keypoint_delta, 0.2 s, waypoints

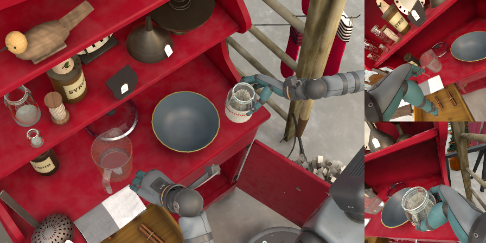R 229 1295 705, -70 61 -36, -41 7 91, 73, tips 13 2 125, 21 91 126, 4 91 126, -12 89 122, -27 89 109. L -17 1192 376, 0 100 0, 71 0 -70, 96, tips 15 12 123, 21 -106 124, 4 -106 125, -13 -107 122, -28 -104 102. Camera 1446, 3 90 44, 100 -3 0

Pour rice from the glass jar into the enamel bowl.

R493464478480481508508503484t501538496i500477499m501486498r501491500l500501500 L500500500
